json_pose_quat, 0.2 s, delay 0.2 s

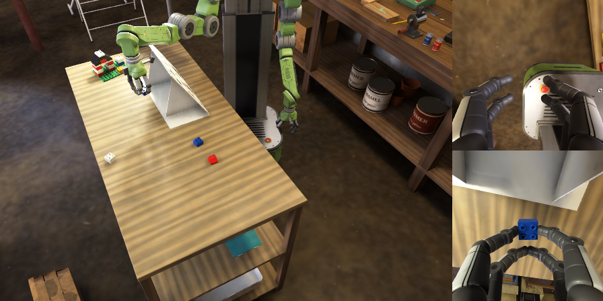R 478 -514 933, 1 0 -100, 79 61 1, 25, tips 19 -19 146, 18 22 146, -18 5 141, -18 -5 141. L 249 206 442, 0 0 -100, 0 -100 0, 49, tips 18 33 146, 18 -33 146, -18 -33 146, -18 33 146. Base. Camera 1724 -185 1865, -68 2 -73, 4 100 -2
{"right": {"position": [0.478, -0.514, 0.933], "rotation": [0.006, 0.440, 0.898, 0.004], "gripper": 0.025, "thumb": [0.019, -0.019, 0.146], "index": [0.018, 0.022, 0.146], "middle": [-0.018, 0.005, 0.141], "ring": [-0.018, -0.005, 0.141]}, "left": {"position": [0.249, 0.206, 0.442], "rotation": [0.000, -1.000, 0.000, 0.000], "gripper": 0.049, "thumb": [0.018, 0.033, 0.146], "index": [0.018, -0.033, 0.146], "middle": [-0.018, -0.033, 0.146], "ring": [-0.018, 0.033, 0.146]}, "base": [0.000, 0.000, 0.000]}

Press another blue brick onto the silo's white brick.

{"right": {"position": [0.368, -0.565, 0.927], "rotation": [0.001, 0.436, 0.900, -0.001], "gripper": 0.010, "thumb": [0.019, 0.011, 0.130], "index": [0.018, -0.020, 0.123], "middle": [-0.018, -0.017, 0.127], "ring": [-0.018, 0.017, 0.127]}, "left": {"gripper": 0.050}}
